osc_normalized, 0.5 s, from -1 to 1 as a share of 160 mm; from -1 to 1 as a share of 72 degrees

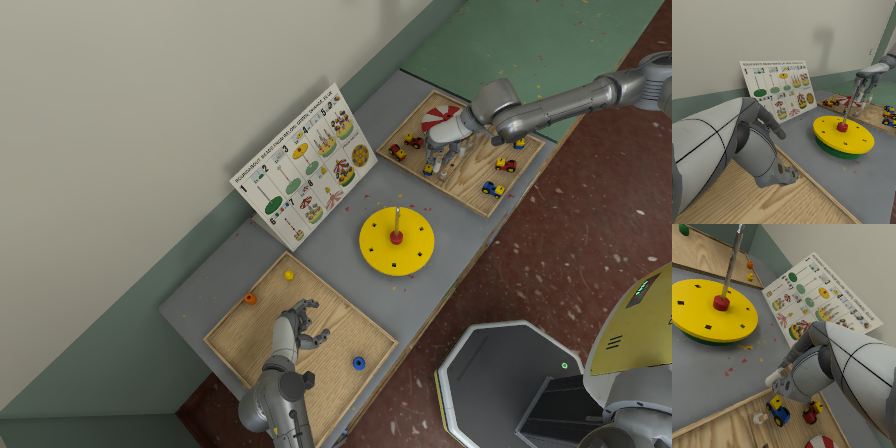R 611 -229 146, 3 3 -100, 74 67 4, 5, tips 16 34 134, 17 62 135, 7 48 68, -11 46 60. L 568 313 172, -15 -64 -75, -89 41 -17, 31, tips 13 -18 134, 17 -84 135, 7 -47 80, -11 -44 71. Base. Camera 340 355 1013, 38 -26 -89, -75 -65 -13

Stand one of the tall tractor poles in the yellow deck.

[0.044, 0.728, -0.058, -0.001, -0.001, 0.191, 1.00, 0.000, 0.000, 0.000, 0.000, 0.000, 0.000, 0.000, 0.000, 0.000, 0.000, 0.000, 0.000, 0.000, 0.000, 0.000, 0.000, 0.000, 0.000, 0.39, 0.000, 0.000, 0.000, 0.000, 0.000, 0.000, 0.000, 0.000, 0.000, 0.000, 0.000, 0.000, 0.000, 0.000, 0.000]
